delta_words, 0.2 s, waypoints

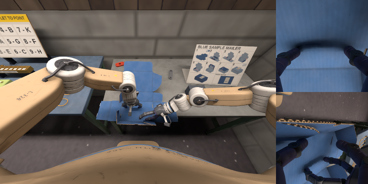R 36 545 192, -78 61 -14, -60 -79 -11, 46, tips 0 -32 146, 0 31 146. L -39 593 293, 1 98 18, -100 1 2, 73, tips 0 45 146, 0 -45 147. Base. Head 0 54. Camera 1412, 0 81 58, 100 0 0

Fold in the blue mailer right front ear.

R right 2 away 1 tipaway 0t500500499i500500500 L down 8 near 1 tipaway 0 open 1t500497500i500497501
